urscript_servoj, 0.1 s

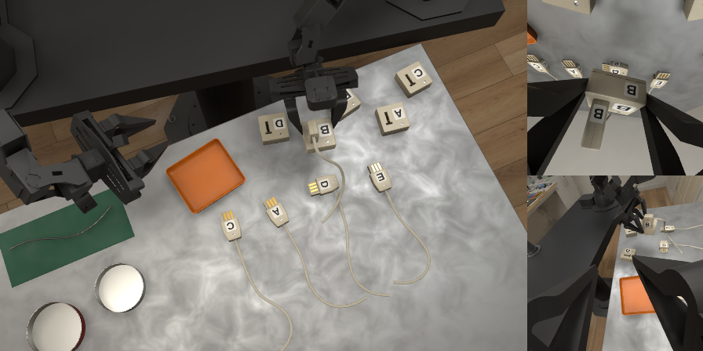R joints 26 16 87 60 83 78, 374 -121 261, -37 78 -51, 90 44 2, 40. L joints 60 11 113 -46 45 87, 365 149 111, 60 -2 -80, 6 100 2, 54. Camera 705 -3 1096, -27 4 -96, 22 98 -2
servoj([0.4563, 0.2820, 1.5132, 1.0472, 1.4460, 1.3639]) # right
rq_move(100) # right
servoj([1.0478, 0.1988, 1.9661, -0.8091, 0.7799, 1.5123]) # left
rq_move(46) # left

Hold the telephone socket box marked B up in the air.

servoj([0.4804, 0.4282, 1.2838, 0.9977, 1.5363, 1.4057]) # right
servoj([1.0432, 0.1814, 1.9123, -0.7085, 0.7078, 1.2370]) # left
rq_move(64) # left
